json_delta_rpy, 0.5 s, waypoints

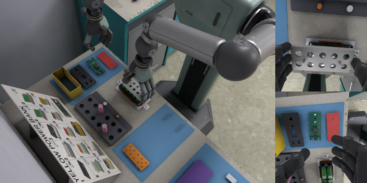R 438 -262 157, 0 1 -100, -100 0 0, 39, tips 0 -30 144, 23 27 146, 0 27 147, -23 27 147. L 441 -23 103, 12 0 -99, -1 -100 0, 108, tips 0 65 145, 23 -61 146, 0 -61 146, -23 -61 147. Base. Camera 853 336 968, -40 -34 -85, -72 69 6

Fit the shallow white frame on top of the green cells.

{"right": {"position": {"x": -0.2, "y": 0.8, "z": 0.3}, "thumb": {"thumb_x": 0.0, "thumb_y": 0.8, "thumb_z": 0.1}, "index": {"index_x": 0.0, "index_y": 1.0, "index_z": 0.0}, "middle": {"middle_x": 0.0, "middle_y": 0.3, "middle_z": 0.1}, "ring": {"ring_x": 0.0, "ring_y": 0.8, "ring_z": 0.0}}, "left": {"position": {"x": -15.0, "y": -27.4, "z": -6.1}, "rotation": {"roll": -0.3, "pitch": -0.1, "yaw": -0.1}, "grip": 0.75, "thumb": {"thumb_x": 0.0, "thumb_y": -8.4, "thumb_z": 1.8}, "index": {"index_x": 0.0, "index_y": 4.1, "index_z": 1.4}, "middle": {"middle_x": 0.0, "middle_y": 4.0, "middle_z": 1.4}, "ring": {"ring_x": 0.0, "ring_y": 3.6, "ring_z": 1.0}}, "base": {"forward": -0.4, "left": 0.2, "turn_left": 0.0}}
